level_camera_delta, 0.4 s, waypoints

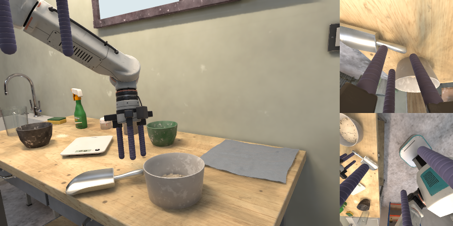R -212 -32 357, 0 100 0, 31 0 -95, 116. L -120 252 649, 6 97 -25, 76 12 64, 57. Camera 335, -1 20 98, 100 5 0

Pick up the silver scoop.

R499500500500500500500 L500508498501501499500
